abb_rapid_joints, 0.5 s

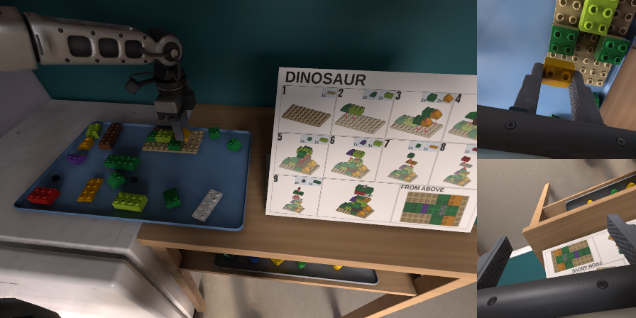R joints 12 125 5 134 -53 79 -142, 267 -303 232, 0 0 -100, 0 100 0, 110. L joints 103 44 -117 81 -77 75 131, 516 280 71, -1 0 -100, 99 14 -1, 30. Torso joints 408. Base. Head 15 46. Camera 118 20 432, 67 18 -72, 26 -97 0
T_ROB_R: MoveAbsJ [12.4,124.7,4.9,134.1,-52.8,79.4,-141.8], vmax, fine, tool0;
T_ROB_R: g_MoveTo 110.0;
T_ROB_L: MoveAbsJ [103.0,43.7,-117.0,80.7,-77.3,74.5,130.8], vmax, fine, tool0;
T_ROB_L: g_MoveTo 30.3;
Set_torso [407.9];
Set_base [0.0,0.0,0.0];
Set_head [14.9,45.9];

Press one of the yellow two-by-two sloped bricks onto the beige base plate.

T_ROB_L: MoveAbsJ [101.5,43.2,-117.3,80.5,-78.1,72.4,133.5], vmax, fine, tool0;
T_ROB_L: g_MoveTo 20.3;
Set_base [0.1,0.0,0.0];
